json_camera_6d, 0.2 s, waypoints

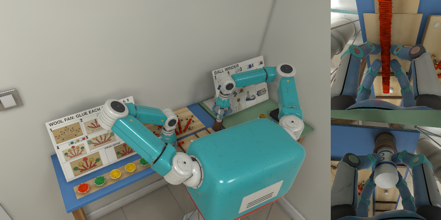R 311 24 1397, -1 76 65, -18 63 -75, 28, tips 0 -21 123, 20 0 123, 0 21 123, -21 0 123. L 12 198 1265, -2 76 65, -97 -18 18, 22, tips 0 17 123, 18 0 123, 0 -18 123, -18 0 123. Base. Camera 1834, 2 -76 -65
{"right": {"position": [0.311, 0.024, 1.397], "rotation": [0.984, 0.126, -0.126, -0.178, 0.635, -0.752], "gripper": 0.028, "thumb": [0.000, -0.021, 0.123], "index": [0.020, 0.000, 0.123], "middle": [0.000, 0.021, 0.123], "ring": [-0.021, 0.000, 0.123]}, "left": {"position": [0.012, 0.198, 1.265], "rotation": [-0.254, 0.628, -0.736, -0.967, -0.179, 0.182], "gripper": 0.022, "thumb": [0.000, 0.017, 0.123], "index": [0.018, 0.000, 0.123], "middle": [0.000, -0.018, 0.123], "ring": [-0.018, 0.000, 0.123]}, "base": [0.000, 0.000, 0.000]}

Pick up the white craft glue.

{"right": {"position": [0.311, 0.007, 1.383], "rotation": [0.984, 0.127, -0.126, -0.178, 0.635, -0.752], "gripper": 0.012, "thumb": [0.000, -0.009, 0.118], "index": [0.002, 0.000, 0.115], "middle": [0.000, 0.002, 0.114], "ring": [-0.003, 0.000, 0.114]}, "left": {"position": [-0.013, 0.203, 1.265], "rotation": [-0.256, 0.625, -0.738, -0.966, -0.181, 0.182], "gripper": 0.006, "thumb": [0.000, 0.015, 0.122], "index": [0.016, 0.000, 0.122], "middle": [0.000, -0.013, 0.122], "ring": [-0.015, 0.000, 0.122]}, "base": [0.000, 0.000, 0.000]}
